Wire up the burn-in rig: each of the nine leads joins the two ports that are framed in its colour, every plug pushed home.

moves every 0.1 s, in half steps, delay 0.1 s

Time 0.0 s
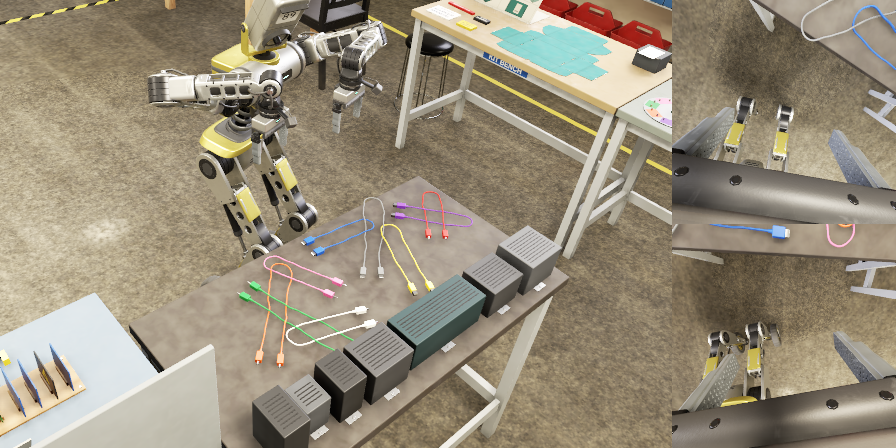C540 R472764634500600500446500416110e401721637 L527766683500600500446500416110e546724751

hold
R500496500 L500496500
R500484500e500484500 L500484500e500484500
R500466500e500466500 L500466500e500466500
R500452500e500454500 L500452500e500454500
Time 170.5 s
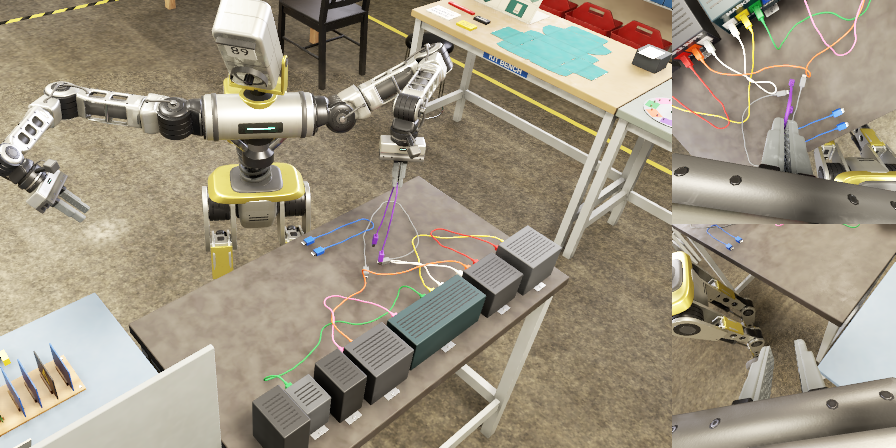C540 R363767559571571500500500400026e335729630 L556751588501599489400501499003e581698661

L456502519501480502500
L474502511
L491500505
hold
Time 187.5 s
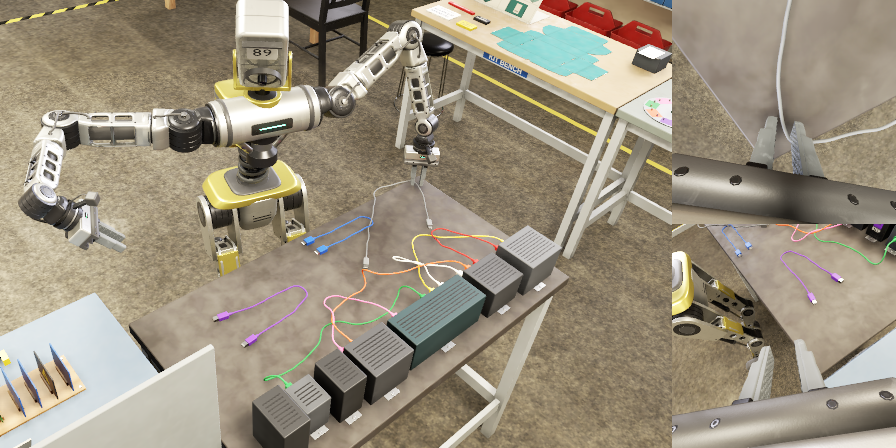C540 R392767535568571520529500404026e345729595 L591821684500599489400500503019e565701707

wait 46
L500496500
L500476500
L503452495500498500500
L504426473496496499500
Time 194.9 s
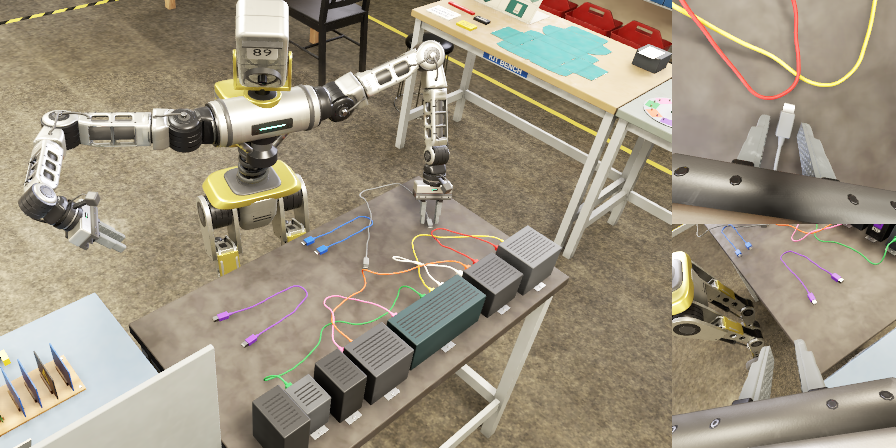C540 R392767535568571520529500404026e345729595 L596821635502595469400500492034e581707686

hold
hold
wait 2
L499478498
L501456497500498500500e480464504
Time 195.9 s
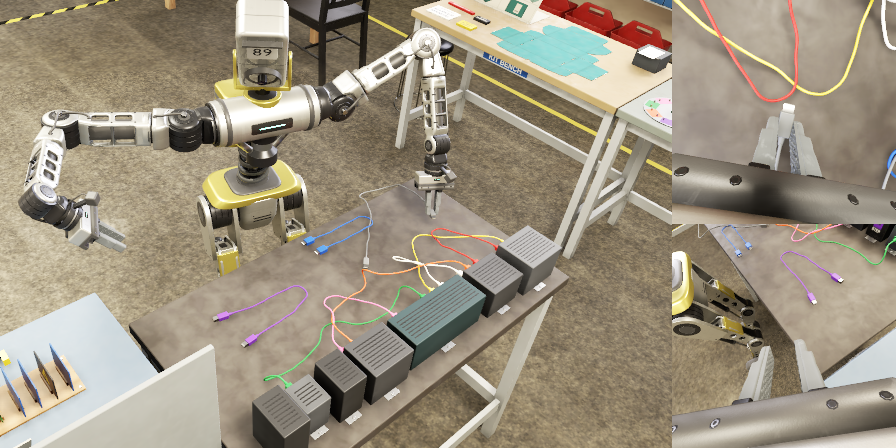C540 R392766535568571520529500404026e345729595 L596809633507595469402500480015e576695684

L502446453498450501500
L500460448498456501500
L500470454498468501500
L499474465498478501500e481482473
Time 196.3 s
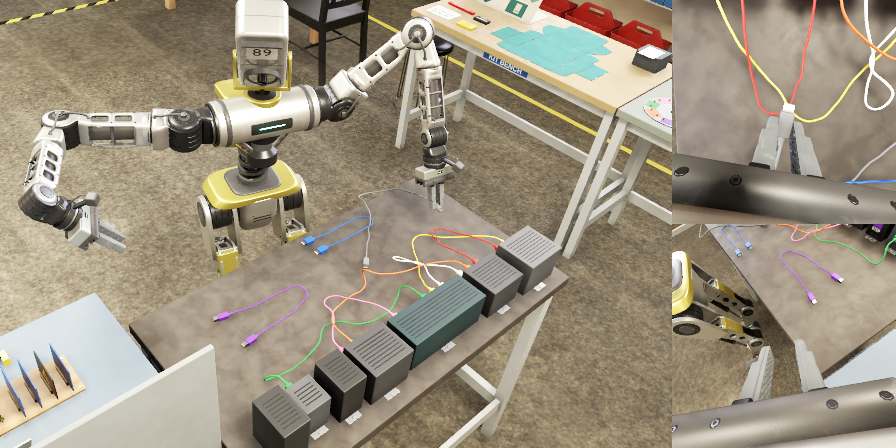C540 R392767535568571520529500404026e345729595 L596797624517595473415500447015e568680665

L501482483e492494502
L503492495499496498500e499498509
Le501500504
hold
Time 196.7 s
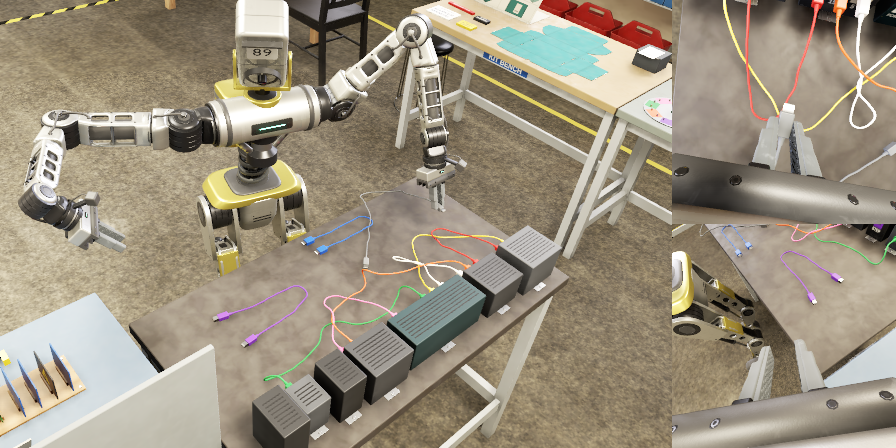C540 R392766535568571520529500404026e345729595 L596793620520595475421500439015e565677662

hold
B500500499
B500500492
B500500480
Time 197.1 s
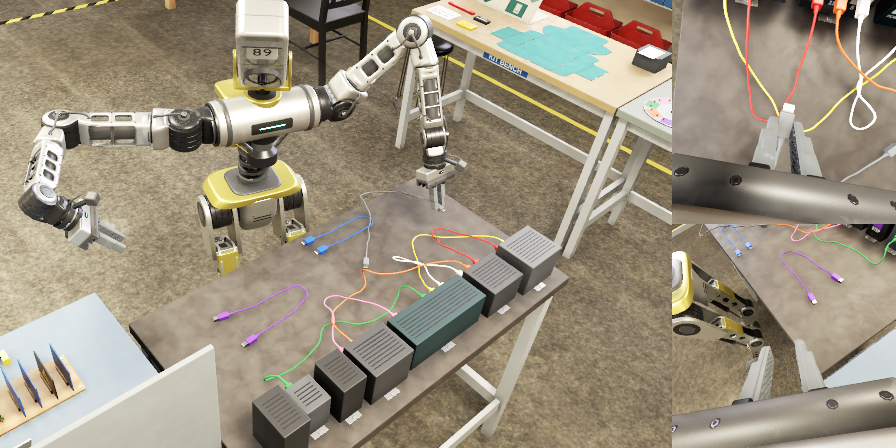C540 R392767535568571520528500404026e345729595 L596793619520595475421500439015e565677661

R498500501 B500500465
L499500498 B500500451
R498500501 B500500440
R498500501 L499500498 B500500433
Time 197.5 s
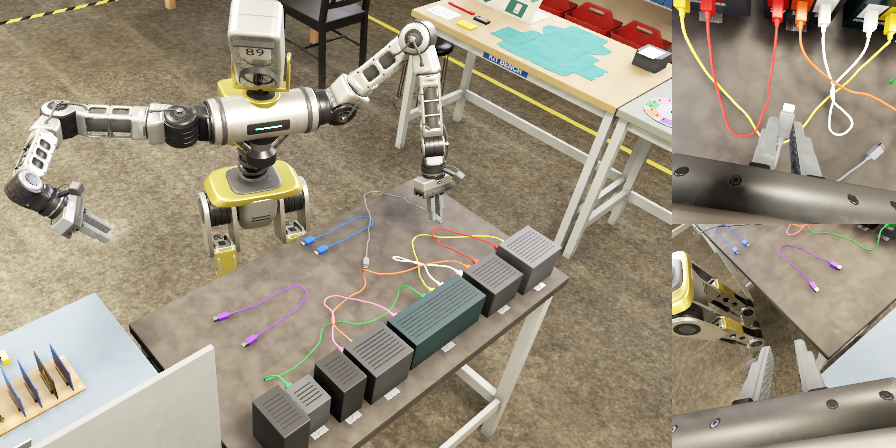C540 R377767546570571510515500401026e338729612 L591793601516595472413500450015e566678646

B500500428
R499500503 B500500425
B500500426
R500500500 B500500431
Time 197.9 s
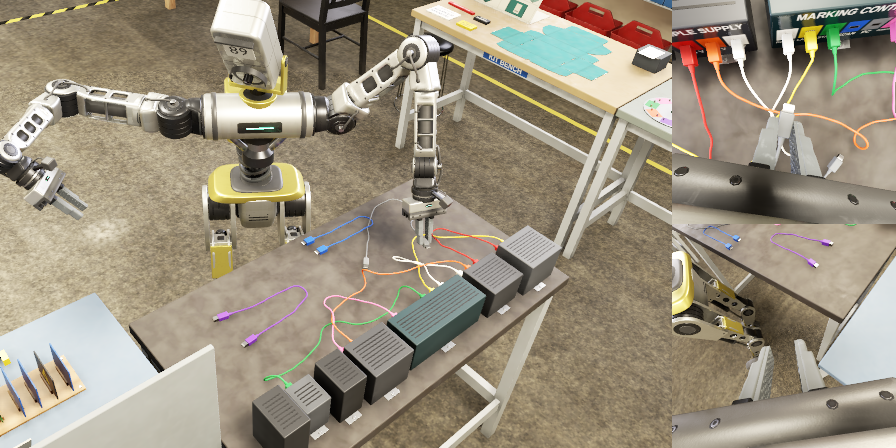C540 R356767567570571495493500400026e334729640 L578793574510595469405500470015e563678624

B500500439
B500500449
B500500461
R502500499 B500500475
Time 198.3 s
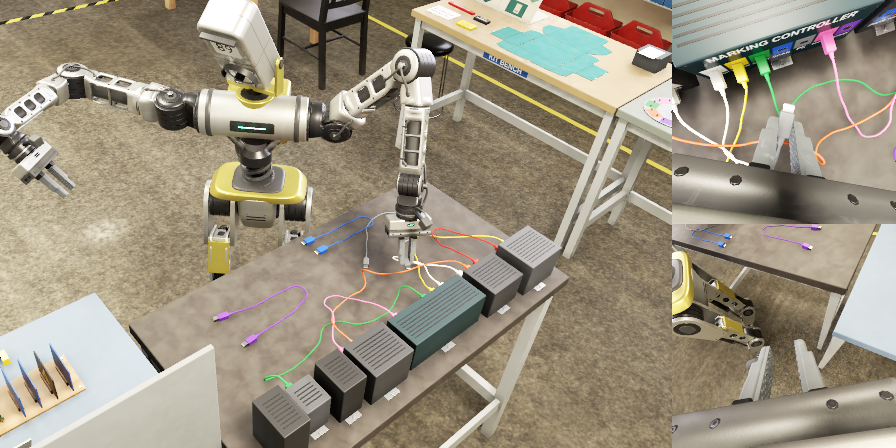C540 R346767583569571485479500402026e334729656 L566793558505595468401500484015e559677610

R501500497 L501500502 B500500489
R501500497 L503500503
R501500497
L500500500
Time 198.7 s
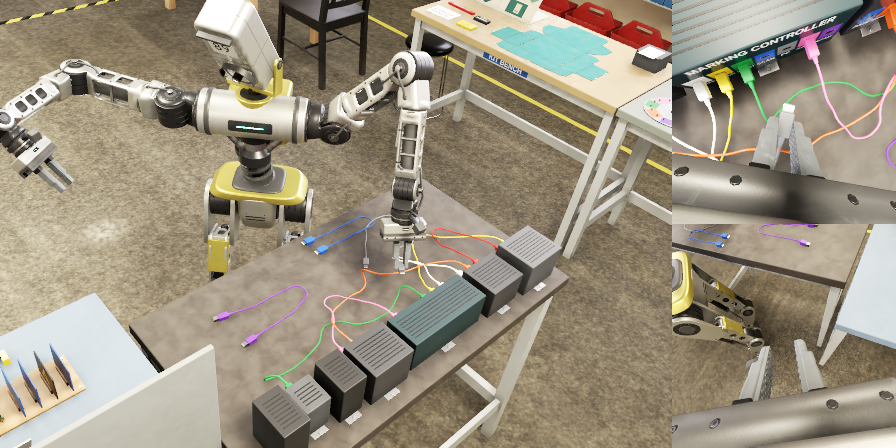C540 R344767586568571483476500403026e334729662 L563793555504595468401500487015e558677606

hold
hold
hold
L497508490500490500500e496504482
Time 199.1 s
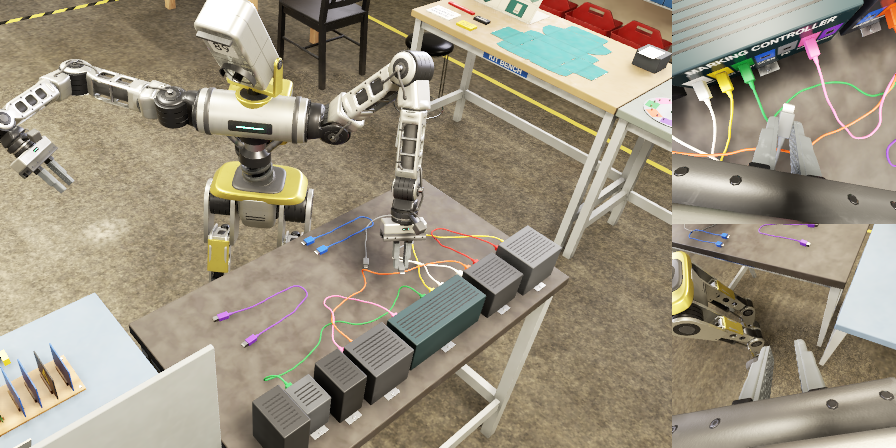C540 R344767586568571483476500403026e334729662 L563793555504595468401500487015e558677606

L494516481500480500500e494510468
L489520474500472500500e499516465
L489520472500466500500e520528479
L489520468498456501500e546544491
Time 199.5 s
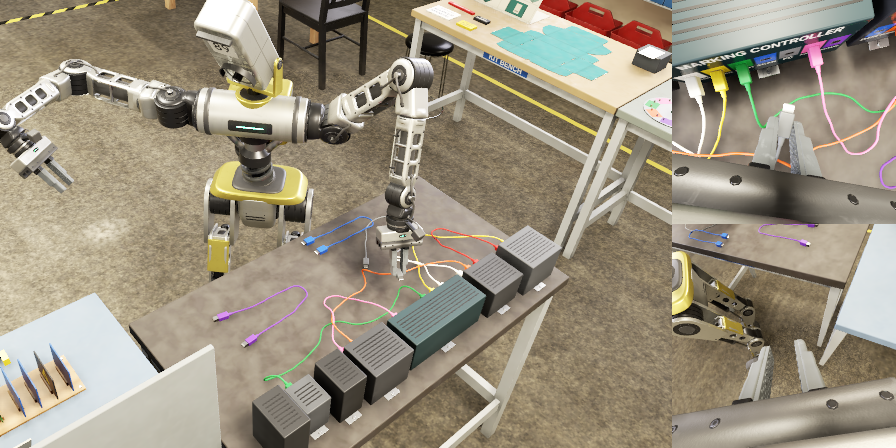C540 R344767586568571483476500403026e334729662 L561797550510595470405501469015e559681600

L488524464496448501500e561564493
L489532459497450499500e557576481
L497542459497458499500e531570460
L507546464498472501500e508552453
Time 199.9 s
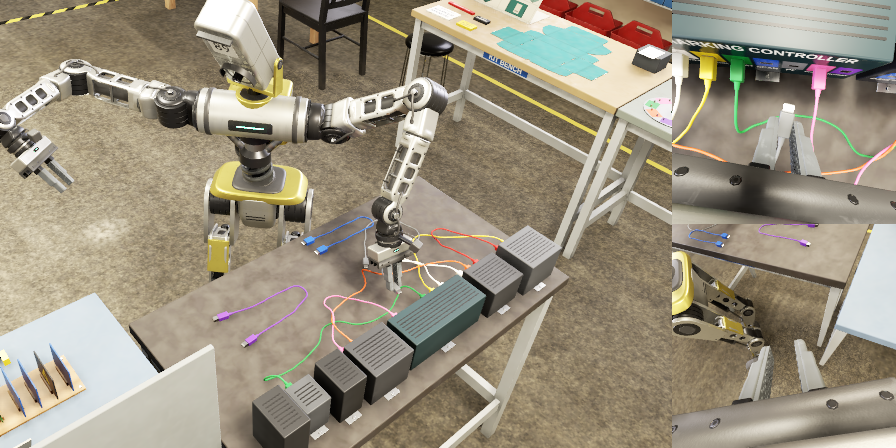C540 R344767586568571483476500403026e334729662 L559804542521594474421500439015e569695595

L513540470500486500500e501536464
L513526481e499524479
L506512492e499510492
hold
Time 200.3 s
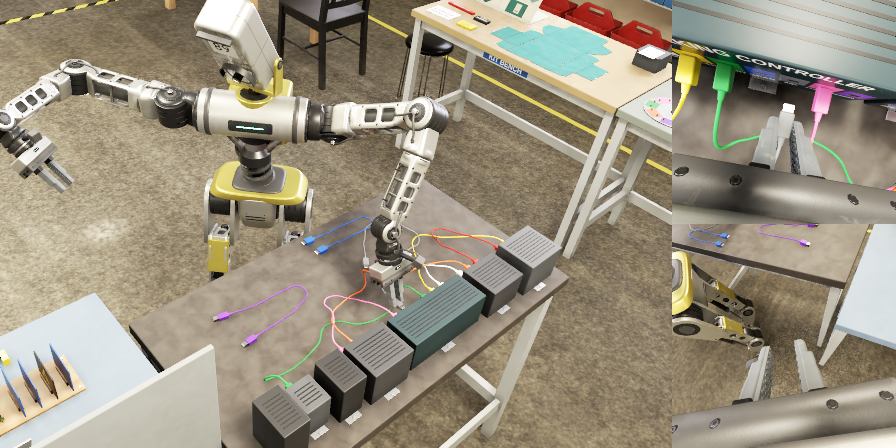C540 R344767586568571483476500403026e334729662 L562810537523594475425500434015e569700590

hold
hold
L511500490
L523498480501500502500
L522500478
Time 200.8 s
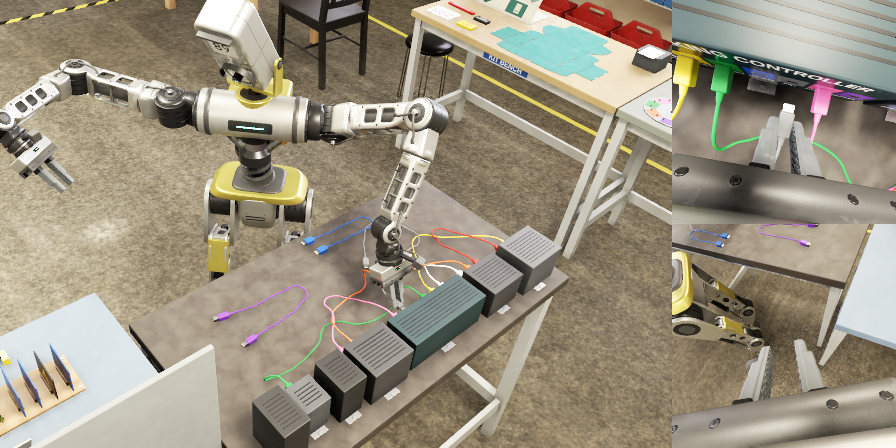C540 R344767586568571483476500403026e334729662 L562810537523594475425500434015e569701590

L519500481
L515500482
L515500482
L515498482
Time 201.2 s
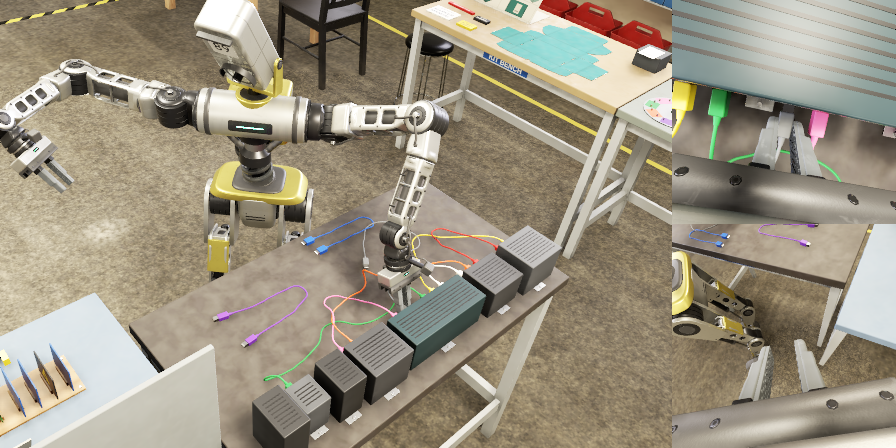C540 R344767586568571483476500403026e334729662 L566810532521595476425500434015e569702590

L518498479
L520498477
L517498480
L512498486
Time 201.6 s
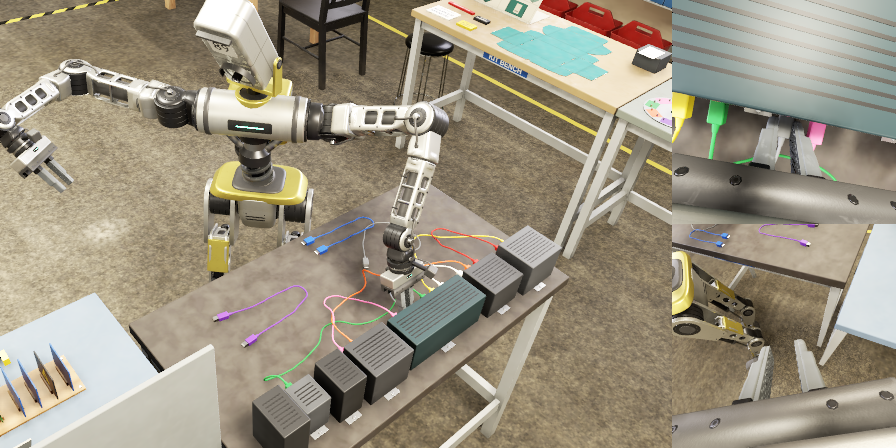C540 R344767586568571482476500403026e334729662 L567810531520595477425500434015e570704589

L508498491
L503498495
L500498500e492492496
L500498500
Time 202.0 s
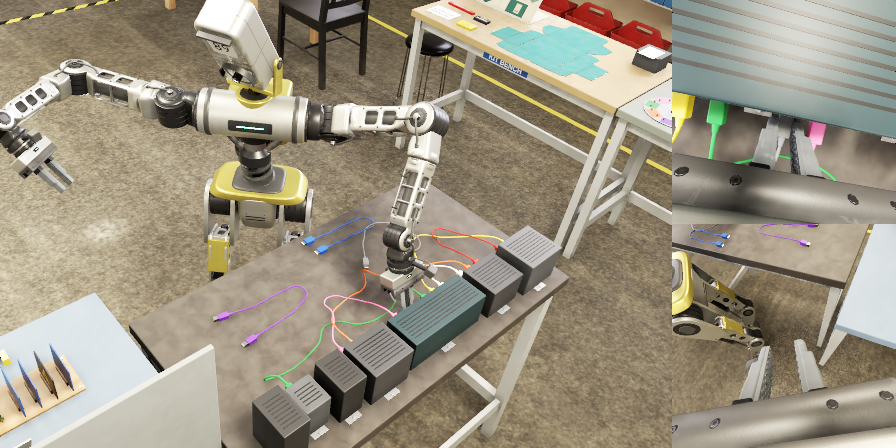C540 R344767586568571483476500403026e334729662 L567810531521595476425500434015e570703589

hold
L500498500
hold
L500498500498500501511
hold
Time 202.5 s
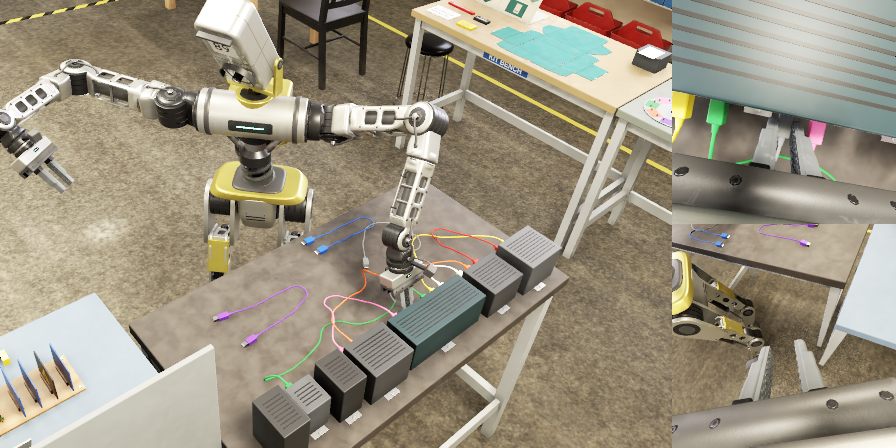C540 R344767586568571483476500403026e334729662 L567810531521595475425499434019e569703589

hold
hold
L498498501
L494480508
L492460515499504498500
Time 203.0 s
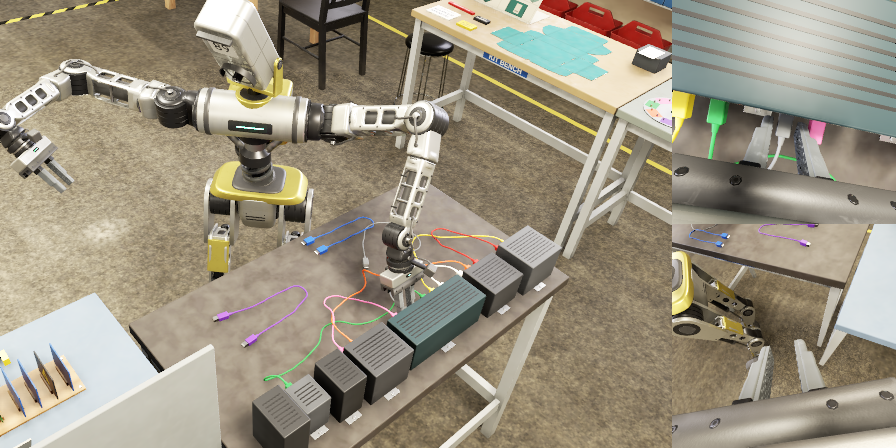C540 R344767586568571483476500403026e334729662 L567810531521594475425499434026e569702590

L493446523499518496500
L493444530496534495500e512460563
L497450535492548494500e516464575
L501458535490556495500e515468577
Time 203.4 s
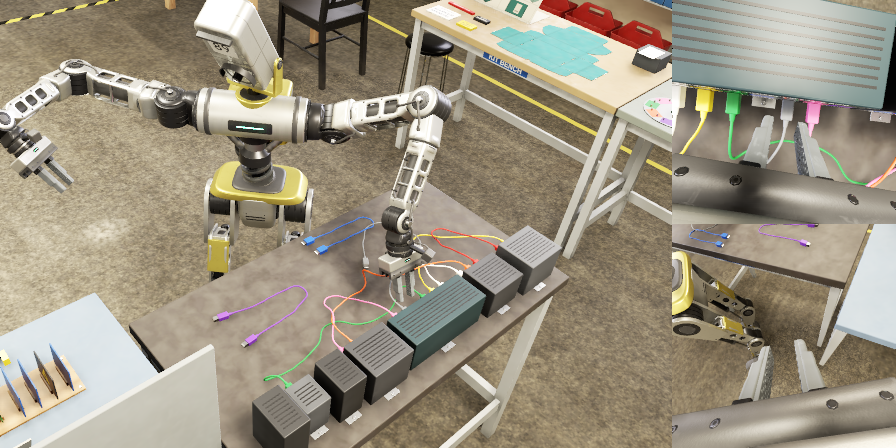C540 R344767586568571483476500403026e334729662 L566799536520594471417500444026e571695599

L503466535488558496500e507470573
L502470533488558496500e495468563
L501474529491554497500e497478556
L503476522491546499500e517504566
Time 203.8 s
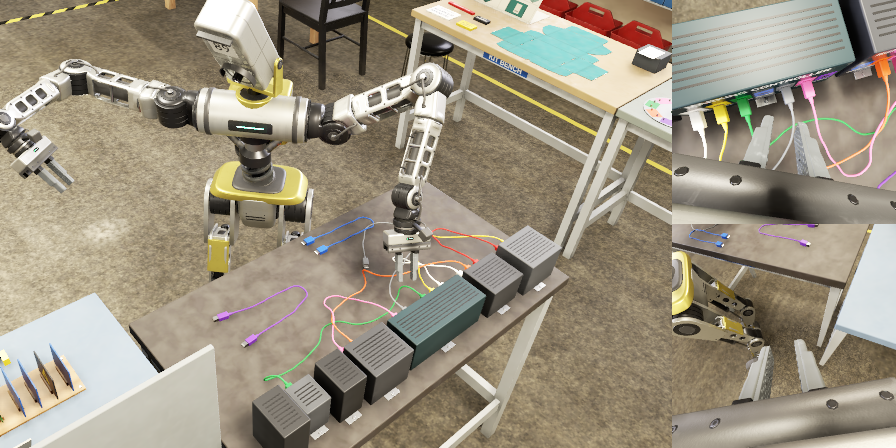C540 R344767586568571483476500403026e334729662 L566792543507590457401500483026e573689614

L505480522491544499500e539538586
L505482522491546499500
R500500500500500500507 L502480520492548501500
R509508495501498502500 L501478521492550501500
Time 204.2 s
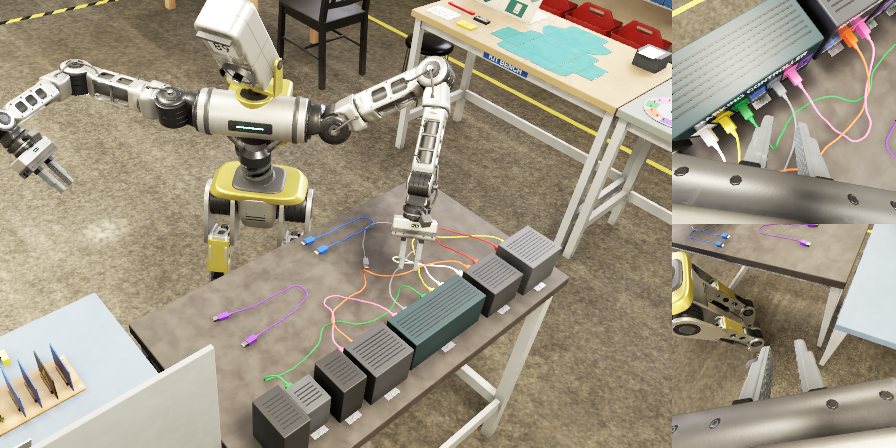C540 R344767586568571483476500403026e334729662 L567787548492587451401500516026e579695632

R521520487 L499476523490556503500
R539534479502494506500 L502474527489560506500
R553546470502490512500 L500472527489562506500
R560554466502486514500 L502472527489560506500
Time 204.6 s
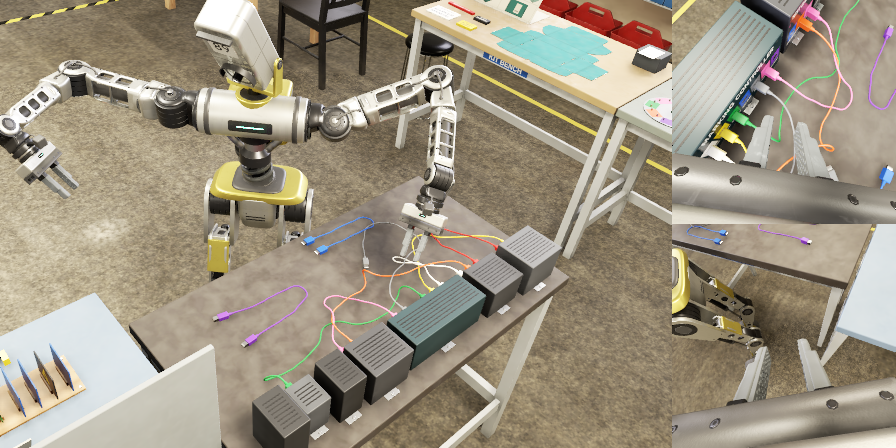C540 R349771583567572485478500402033e334729660 L567782554470583452415500553026e584709646

R562556465502486512500 L503472528490560508500
R553548470501490510500 L504470530492560509500
R541534478501494508500 L502468533493562511500
R523520486 L503468535495558510500
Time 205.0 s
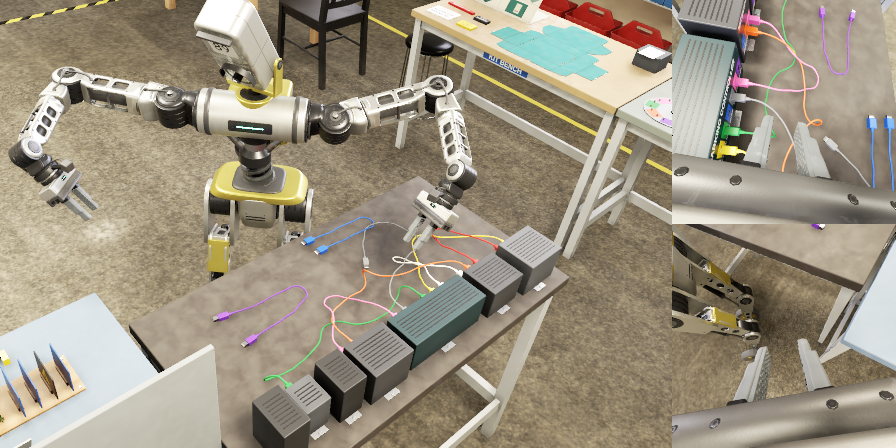C540 R361782576562578492487500401033e332731652 L568776560447577465446501584026e586717649

R509508495 L502468537497554509500
R502502499 L500470534498544507500
L502474527500532506500
L502484518499520504500
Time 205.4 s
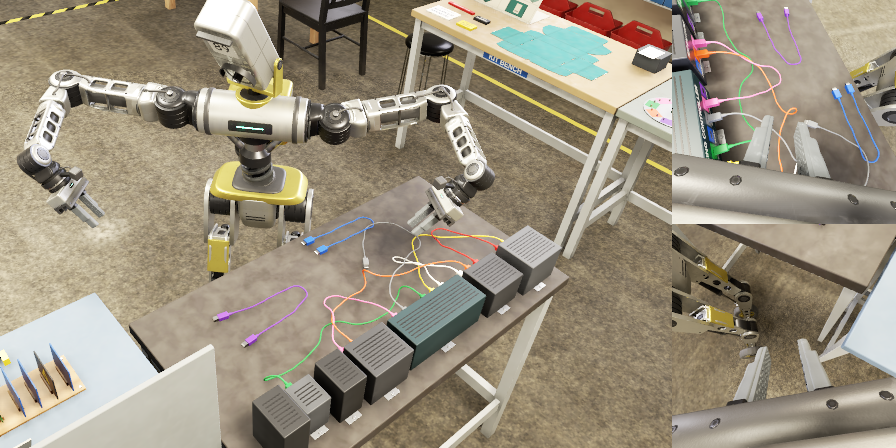C540 R364784575560579493488500401033e331732650 L568768568431572488484501599026e588722643

hold
hold
L500500500
hold
B500500503
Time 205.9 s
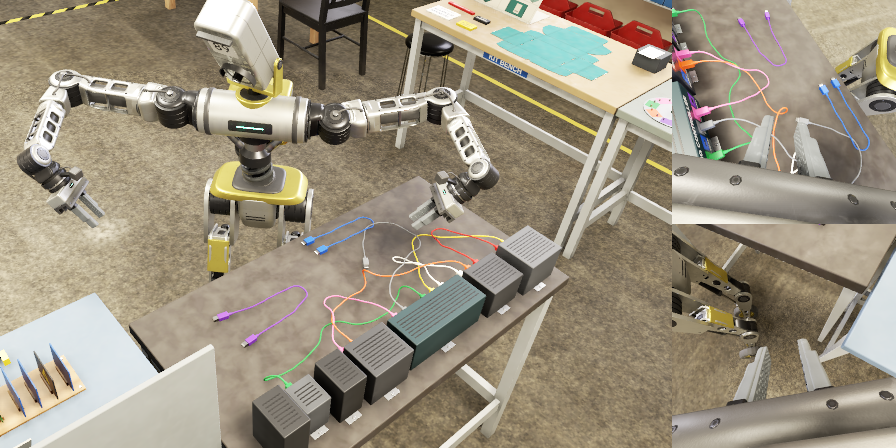C540 R364784575560579493488500401033e331732650 L568767569430571492490501600026e588722643

B500500511
B500500523
R502500499500498500500 B500500535
L501500502 B500500545
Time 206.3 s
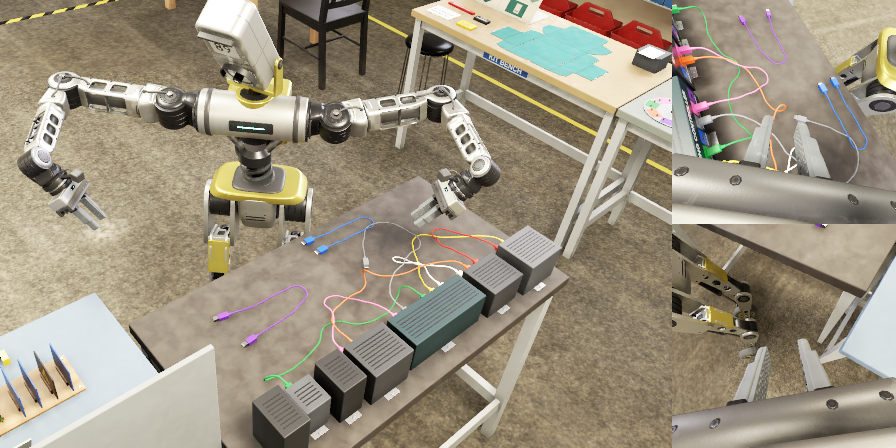C540 R367784571561579495491500400033e331732646 L571767573430571490487501599026e588722647

R501500497 L501500502 B500500554
L501500502 B500500563
B500500570
B500500574
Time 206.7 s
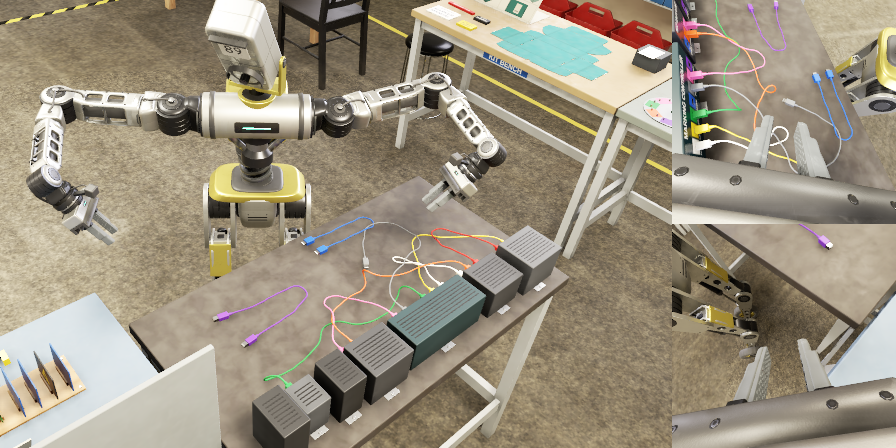C540 R380784557561579505508500400033e333732625 L581767591433571479472501596026e587722667

L501500502 B500500577
B500500580
B500500580
B500500578
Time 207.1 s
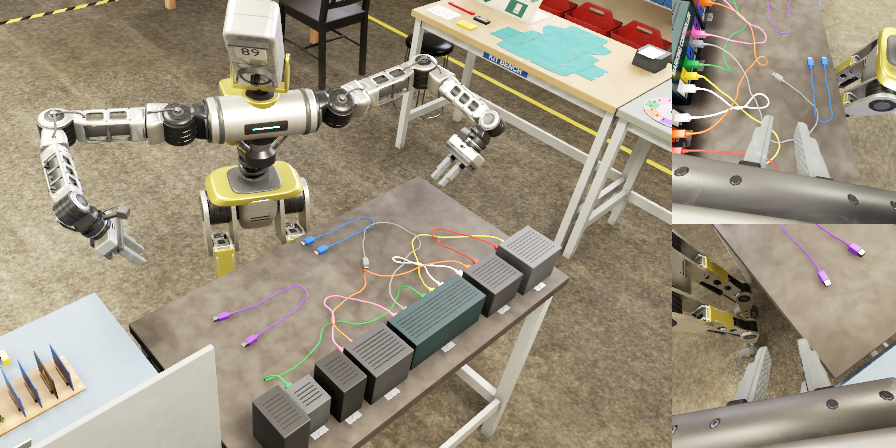C540 R402784541558579518530500405033e342732596 L591767620439571464451501587026e579722695

B500500575
B500500570
B500500563
B500500554
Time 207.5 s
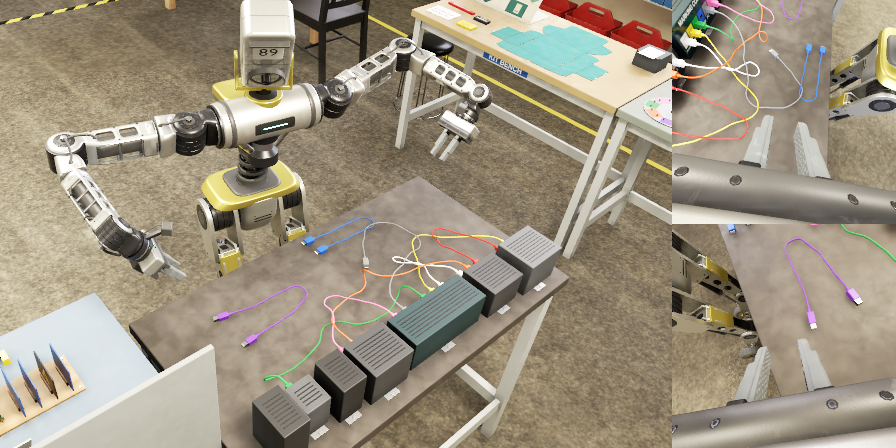C540 R427784531552579531551500414033e356732571 L594767649448571452432501574026e565722720

L501500497 B500500545
B500500535
B500500524
R498500501 L499500498 B500500512
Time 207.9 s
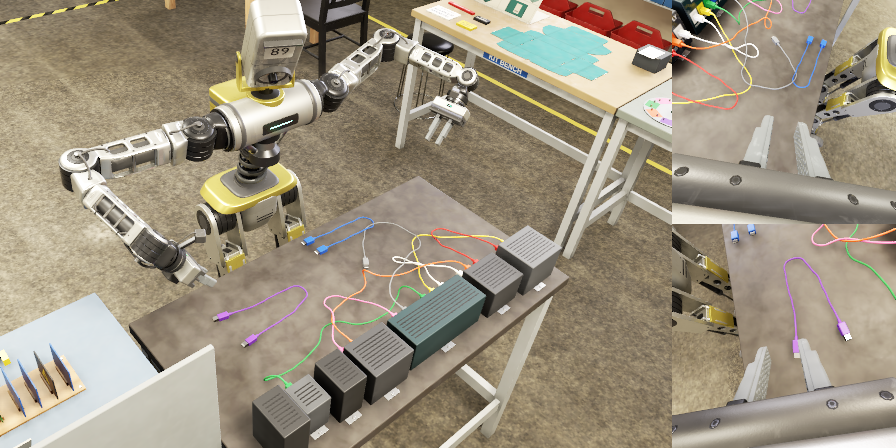C540 R445784527547579538563500422033e369732556 L592767669456571445422501563026e553722735

hold
hold
hold
hold
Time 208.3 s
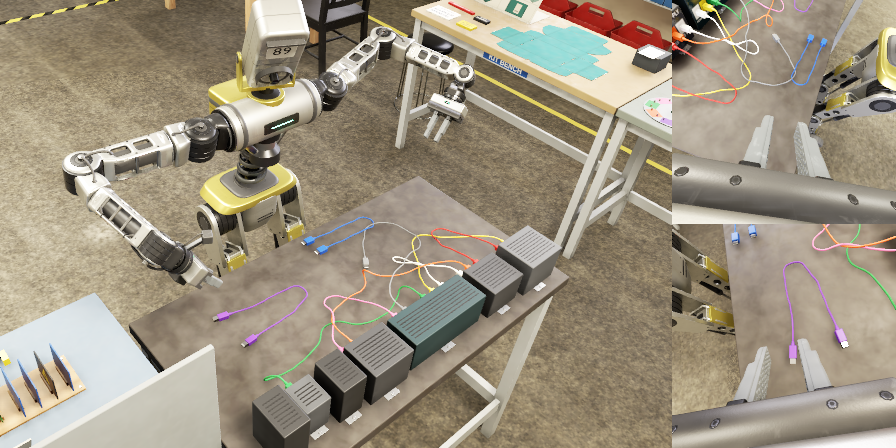C540 R446784527547579539564500423033e369732555 L592767670457571444422501562026e553722736

R501502497
R509512489
R519524475499498503500
R531538460496494506500
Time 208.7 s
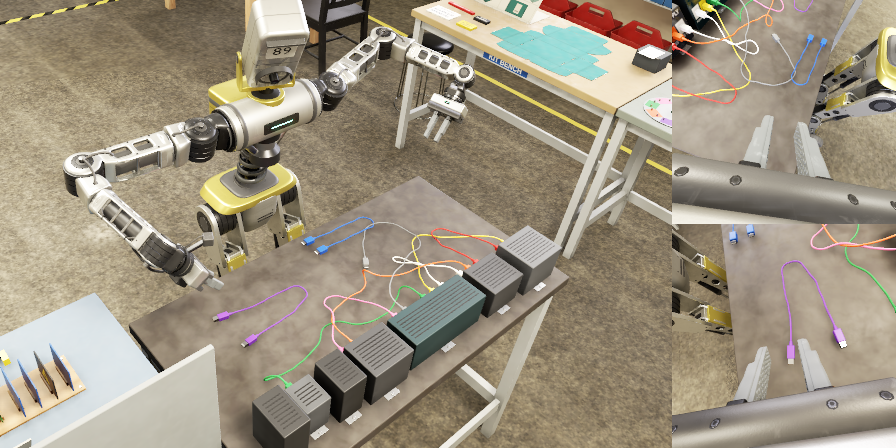C540 R447786525547580539564500423033e370732554 L592767670457571444422501562026e553722736

R542550448494492506500
R552558439492490507500
R554564434490488509500
R552564441492490509500
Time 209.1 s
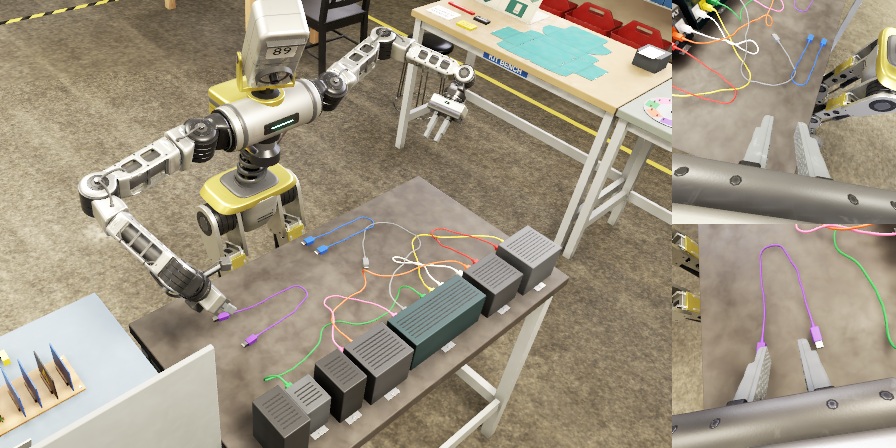C540 R458799512539584538570500428033e385739540 L592767670457571444422501562026e553722736

R544560454494492506500
R532550475495496504500
R519540494
R509522503
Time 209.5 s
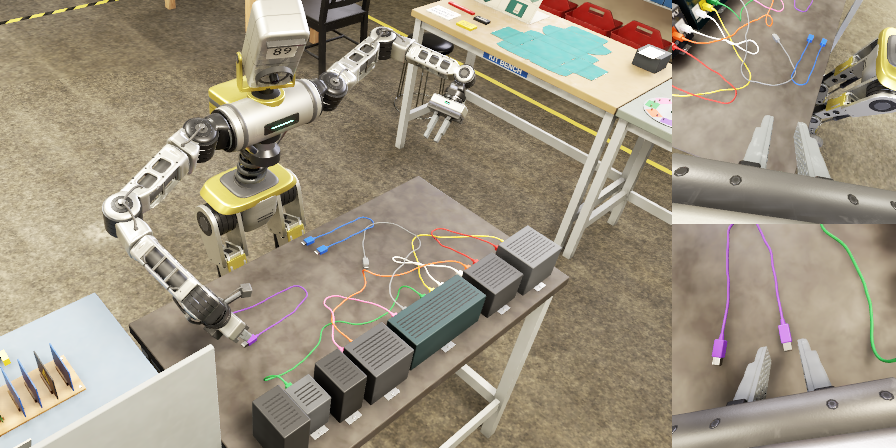C540 R465810506535586537572500431033e396745534 L592767670457571444422501562026e553722736

hold
R500500500
hold
R501504502
R508518510
